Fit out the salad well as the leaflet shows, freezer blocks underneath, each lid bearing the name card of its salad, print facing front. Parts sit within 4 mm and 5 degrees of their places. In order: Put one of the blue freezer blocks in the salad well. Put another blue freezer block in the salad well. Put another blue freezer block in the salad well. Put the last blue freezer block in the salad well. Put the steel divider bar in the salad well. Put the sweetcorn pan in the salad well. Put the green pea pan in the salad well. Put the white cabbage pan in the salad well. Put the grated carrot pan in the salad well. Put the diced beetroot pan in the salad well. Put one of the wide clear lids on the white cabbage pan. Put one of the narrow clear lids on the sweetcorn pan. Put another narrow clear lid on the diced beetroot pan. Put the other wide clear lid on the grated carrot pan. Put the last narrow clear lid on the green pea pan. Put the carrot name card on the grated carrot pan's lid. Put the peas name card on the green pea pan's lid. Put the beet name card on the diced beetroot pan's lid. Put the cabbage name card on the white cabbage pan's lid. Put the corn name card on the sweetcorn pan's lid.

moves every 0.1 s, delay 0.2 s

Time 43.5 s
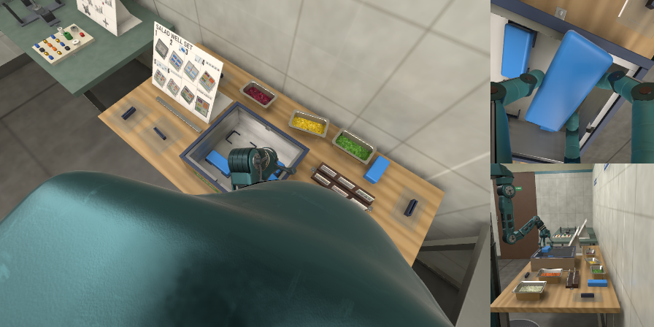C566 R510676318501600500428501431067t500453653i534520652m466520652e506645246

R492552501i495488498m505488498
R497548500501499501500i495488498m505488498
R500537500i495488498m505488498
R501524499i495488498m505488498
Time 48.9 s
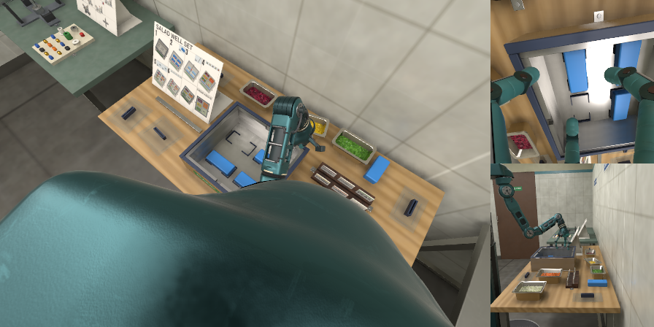C566 R542671345489599499402489481090t500446653i546526653m454527652e514638282

R549473507500517502500
R550473505500516502500
R551474503500516502500
R550475501500516502500
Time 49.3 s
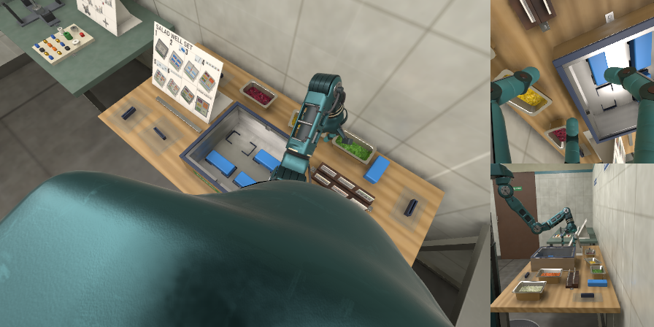C566 R562660349486599501401486506090t500446653i546526653m454527652e526629294

R551474498500515501500
R551475496501515501500
R550475493501515501500
R549476491501515502500
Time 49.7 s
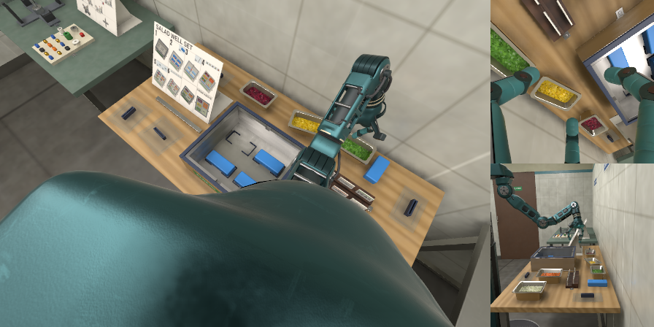C566 R582649349484599505405483527090t500446653i546526653m454527652e540618301

R547478490501513501500
R541481490501511501500
R531485492500509501500
R520490494500506500500
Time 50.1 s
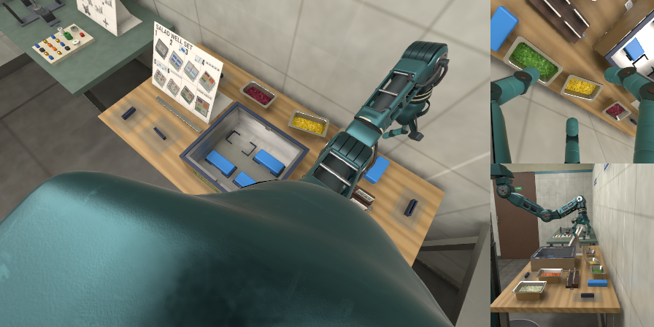C566 R602640346482598509413480545090t500446653i546526653m454527652e554605303

R509495497
hold
R500500501500500500500
hold
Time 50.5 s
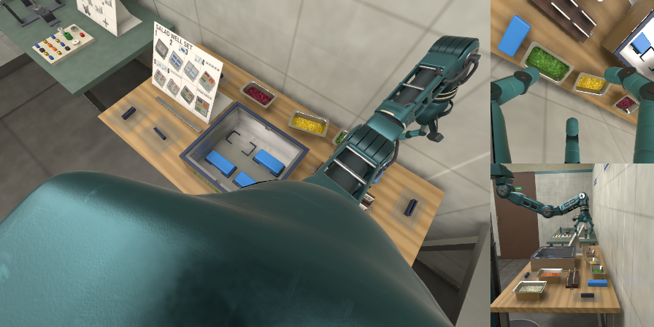C566 R609636344482598511416479551090t500446653i546526653m454527652e560597302

R500500500
hold
hold
B501500499
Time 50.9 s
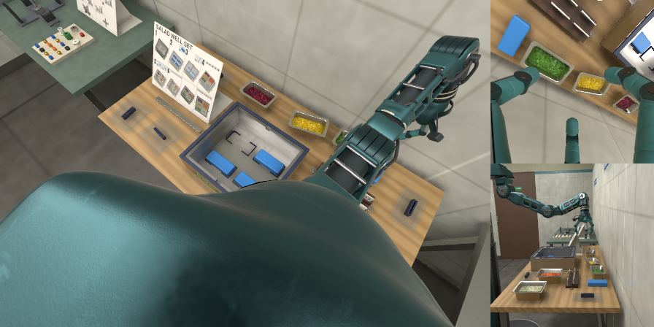C566 R609636344482598511417479551090t500446653i546526653m454527652e560597302

B510500490
B525499474
R502501502 B540498456
R506504504 B549497445
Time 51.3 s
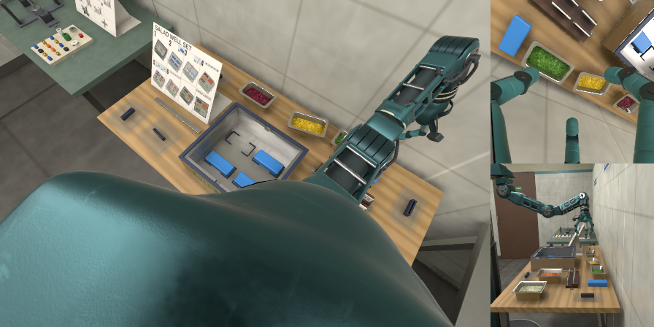C566 R610636344483598511416479551090t500446653i546526653m454527652e560597303

B550497446
B543498454
B528499470
hold
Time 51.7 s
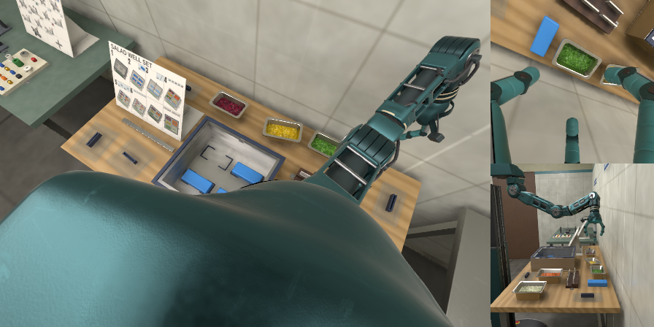C566 R609637343482598510417479551090t500446653i546526653m454527652e557597299

R493494494
hold
hold
hold
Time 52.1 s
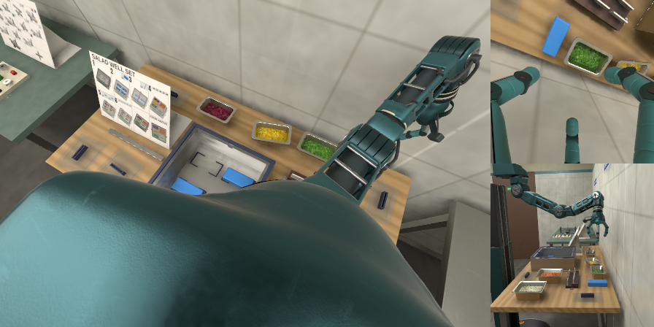C566 R609636344482598511417479551090t500446653i546526653m454527652e561597303

hold
hold
R499499498
hold
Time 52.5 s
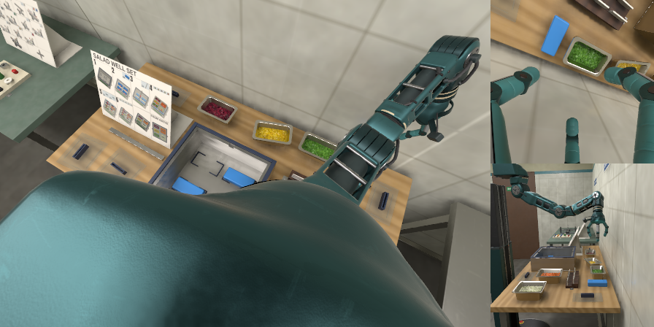C566 R609637343482598511417479551090t500446653i546526653m454527652e560597301

hold
hold
R501503502
R501507501e500506500
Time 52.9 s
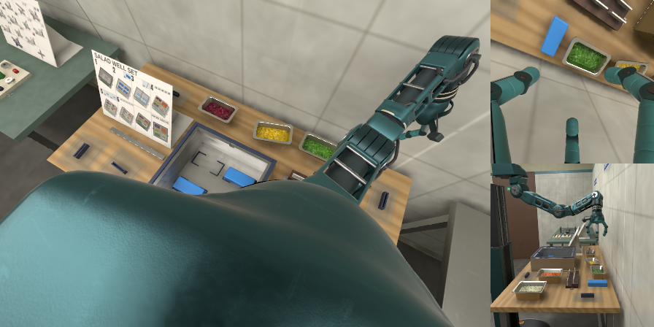C566 R610636344482598511416479551090t500446653i546526653m454527652e561597303

R500511499e500512500
R499516499e500517500
R500519500e500519500
R500525500e499523500
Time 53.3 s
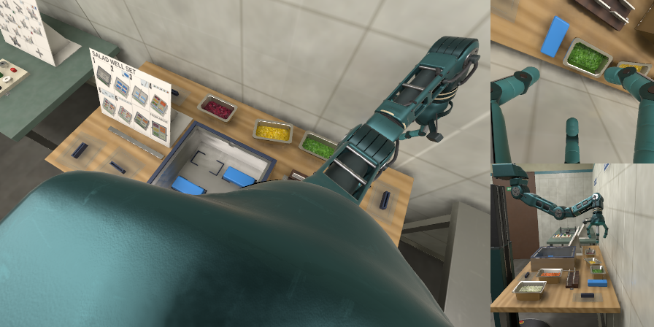C566 R609637344482598511417479551090t500446653i546526653m454527652e560596302

R500527501e499524499
R500524500e500523500
R500523500e500522500
R500520499e500521500
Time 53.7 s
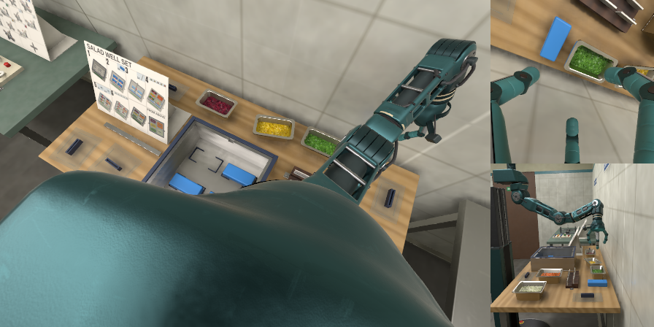C566 R609638344482598511416479551090t500446653i546526653m454527652e560597302

R500521500e500521500
R500522500e500522500
R500522500e500522500
R500520500e500521500
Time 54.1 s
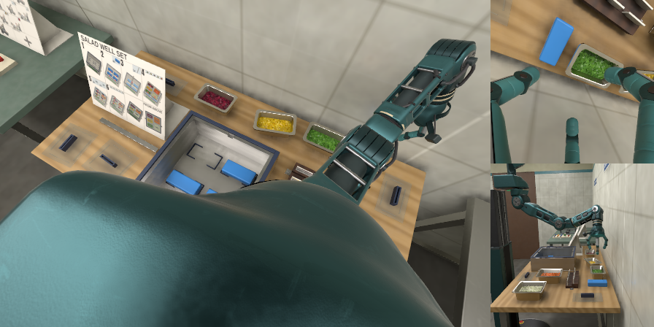C566 R609638344482598511416479551090t500446653i546526653m454527652e560597302

R500521500e500522500
R500523500e500523500
R500523500e500523500
R500522500e500523500
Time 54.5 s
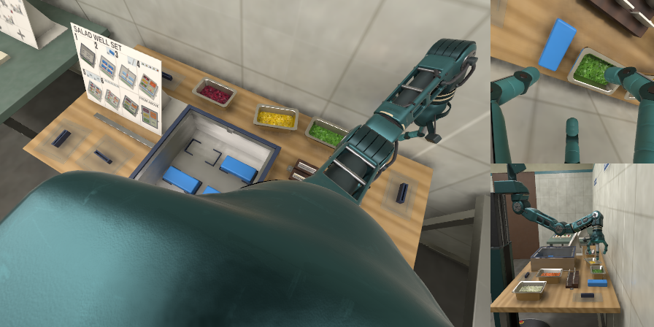C566 R609638344482598511417479551090t500446653i546526653m454527652e560597302

R500523500e500523500
R500523500e500523500
R499523500e500523500
R499521500e500522500
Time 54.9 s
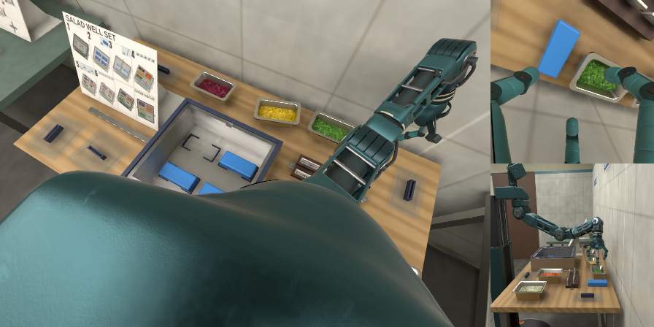C566 R609638344482598511417479551090t500446653i546526653m454527652e560597302

R500521500e500521500
R500520500e500521500
R500521500e500521500
R500521500e500521500
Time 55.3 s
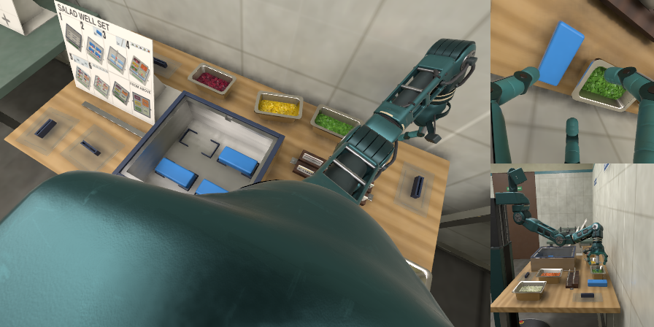C566 R609638344482598511416479551090t500446653i546526653m454527652e560597302

R500519500e501520500
R500514500e501518501
R500508500e501511501
hold
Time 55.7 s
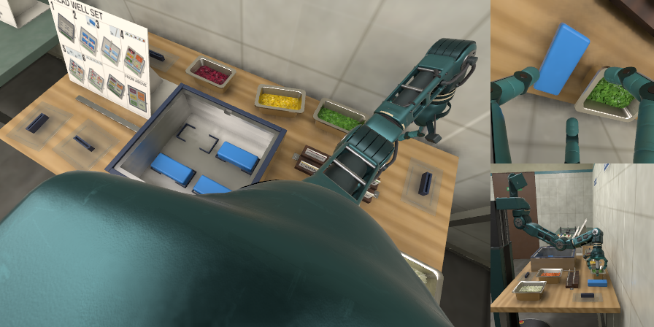C566 R609637344482598511417479551090t500446653i546526653m454527652e560597302

hold
hold
hold
hold
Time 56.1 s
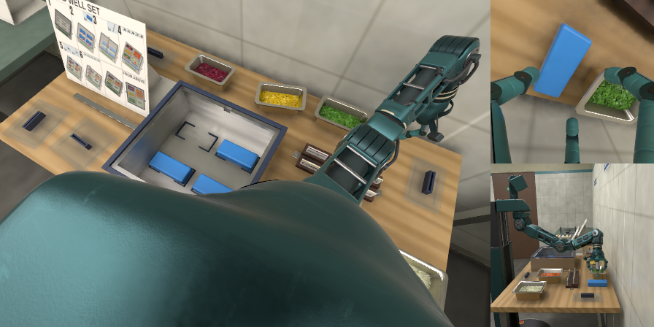C566 R609636344482598511417479551090t500446653i546526653m454527652e560597303

R499502501
R498504502
R498504502
hold
hold
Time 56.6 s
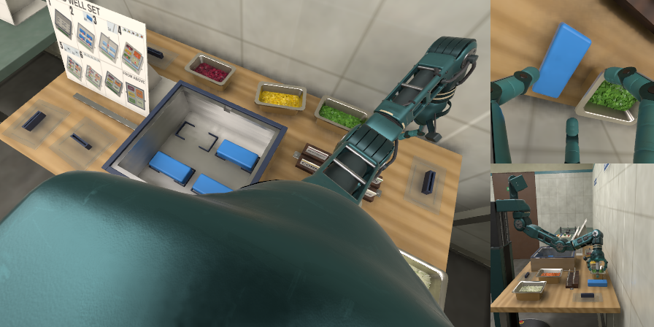C566 R609637344482598511417479551090t500446653i546526653m454527652e560597303

R500500500
R500501500
R500507500500499500500
R500515500
R499524500
R499529500
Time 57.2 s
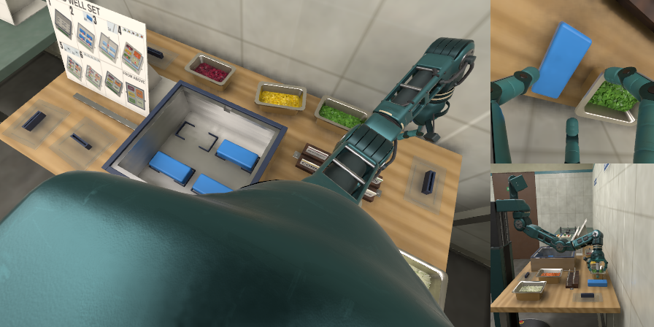C566 R609638345482598511416479551090t500446653i546526653m454527652e560598303

R499529499
R500525499
R500518500
R500513500
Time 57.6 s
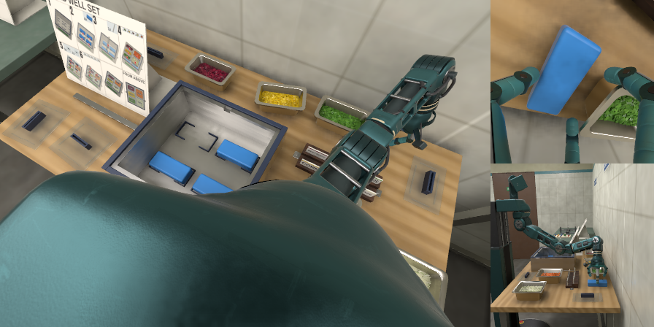C566 R608649344482598510416479550090t500446653i546526653m454527652e558602301

R500507500
hold
hold
Rt500503500i498499500m503498501
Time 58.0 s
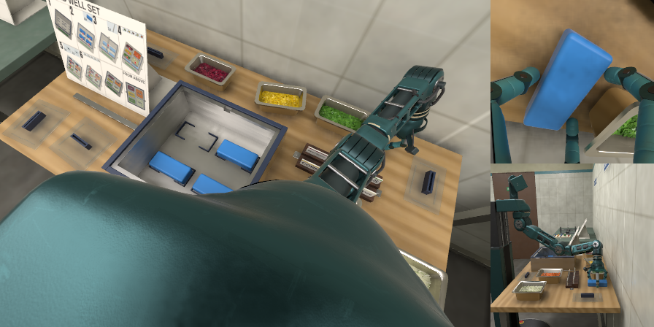C566 R609655344482598511416479550090t500447653i546526653m454527652e558603301

Rt500508500i493496500m508496501
Rt500512500i490494500m511494500
Rt500508500i494496500m506496500
Rt500502499i497498499m503498499
Rt500507498i491495498m509495498
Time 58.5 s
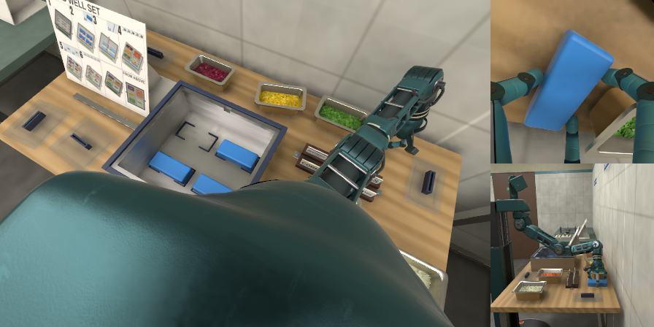C566 R609655344482598511416479550077t500453653i541524653m459523653e558603301

Rt500512497i485491496m515491496
R500500500
Rt500518497i484491496m516491496
Rt500518497
R500499500
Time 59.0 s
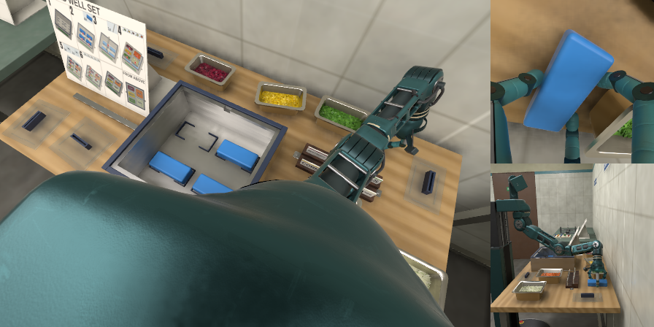C566 R609655344482598511416479550068t500452652i534520651m466520651e558603301

R500493500
R500484500
R500470500500499500500
R498459501500498500500
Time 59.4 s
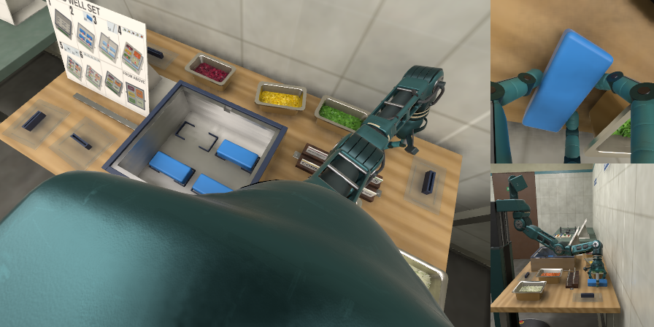C566 R608654344482598510416479550065t500451652i532518651m468518651e558603301

R490456507500493500500
R479460513500488500500
R470472517500483500500
R467483517500482500500
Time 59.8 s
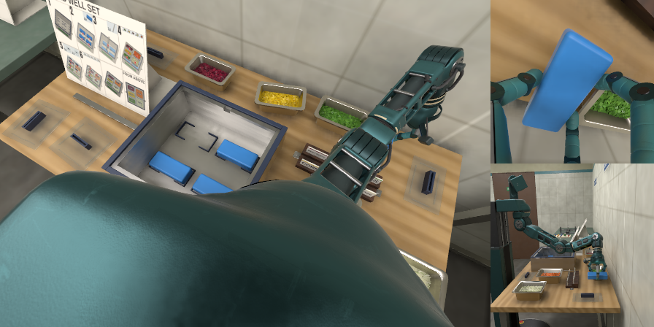C566 R607640345482598510414479547064t500451653i531518651m469518651e558600303

R466491517500481500500
R466494516500481501500
R466496515500481501500
R466497514500481500500
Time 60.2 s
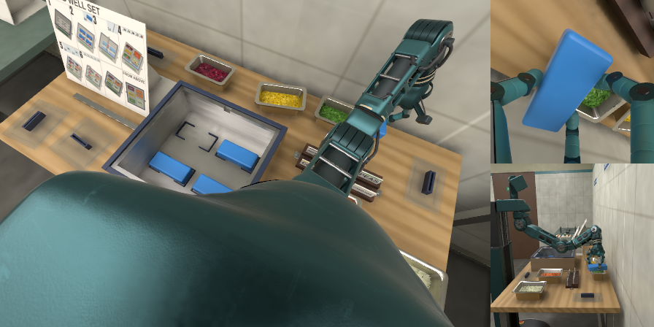C566 R594632352480598505405480525064t500451653i531518651m469518651e552601307

R465497512500481500500
R465497511500481500500
R465497510500481500500
R465497509500481500500
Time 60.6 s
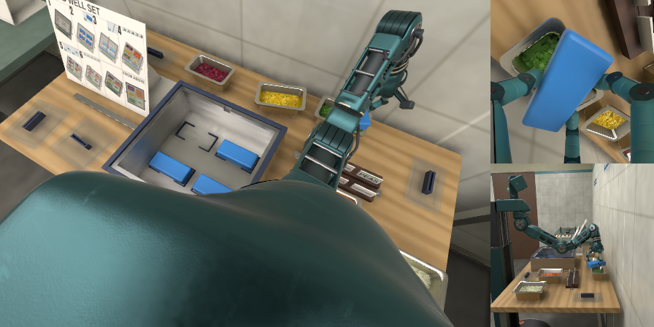C566 R580631357479598500402479498064t500451653i531518651m469518651e545605310

R467497508500482501500
R471498506500484501500
R479498504500489500500
R486498502500492500500
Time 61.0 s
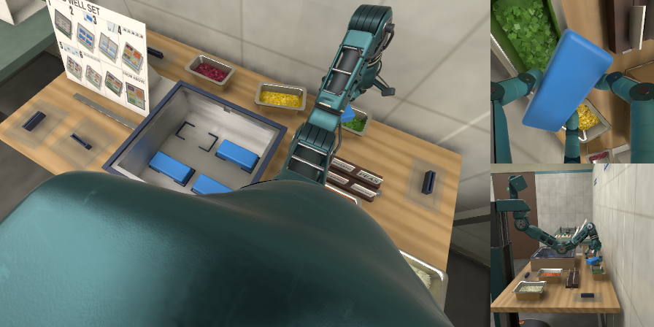C566 R566630361480598494406479472064t500451653i531518651m469518651e537608312

R493498501
hold
hold
hold
